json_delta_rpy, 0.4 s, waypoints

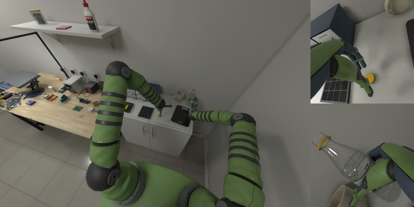R 877 -88 84, 78 61 -17, 61 -79 0, 68, tips 15 -11 143, 23 72 144, 6 72 144. L 624 146 57, -6 -3 -100, -94 -34 7, 53, tips 15 -7 146, 23 -74 144, 6 -75 143. Camera 50 22 841, 64 19 -74, 28 -96 0

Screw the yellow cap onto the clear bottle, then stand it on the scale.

{"right": {"grip": 0.54, "thumb": {"thumb_x": 0.0, "thumb_y": 2.8, "thumb_z": 0.9}, "index": {"index_x": 0.0, "index_y": -5.0, "index_z": 0.0}, "middle": {"middle_x": 0.5, "middle_y": -2.3, "middle_z": -0.2}}, "left": {"position": {"x": 0.0, "y": 0.2, "z": 0.0}, "thumb": {"thumb_x": -0.1, "thumb_y": 0.2, "thumb_z": -0.2}, "index": {"index_x": 0.0, "index_y": 0.4, "index_z": 0.1}, "middle": {"middle_x": 0.0, "middle_y": 0.2, "middle_z": 0.2}}}
